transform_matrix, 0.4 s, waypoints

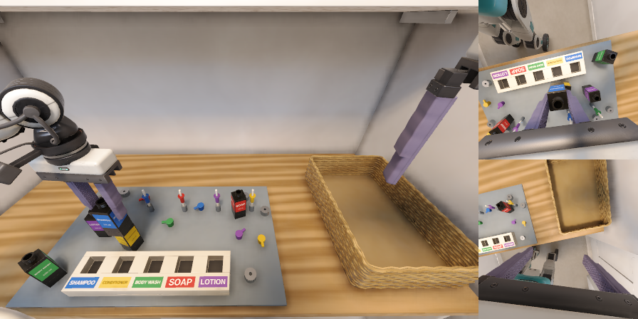R 405 -173 392, 0 0 -100, 0 -100 0, 128. L 303 404 204, 1 0 -100, -27 96 0, 40. Base. Head 20 37. Camera 152 30 561, 75 27 -60, 34 -94 0
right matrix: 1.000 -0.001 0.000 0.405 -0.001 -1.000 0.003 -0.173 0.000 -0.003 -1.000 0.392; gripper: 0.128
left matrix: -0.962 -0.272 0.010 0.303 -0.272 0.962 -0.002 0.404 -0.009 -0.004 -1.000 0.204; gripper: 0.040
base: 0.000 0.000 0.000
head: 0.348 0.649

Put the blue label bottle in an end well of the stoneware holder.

right matrix: 1.000 -0.001 0.001 0.405 -0.001 -1.000 0.002 -0.173 0.001 -0.002 -1.000 0.392
left matrix: -0.943 -0.334 -0.004 0.237 -0.334 0.943 -0.005 0.460 0.005 -0.004 -1.000 0.170; gripper: 0.035
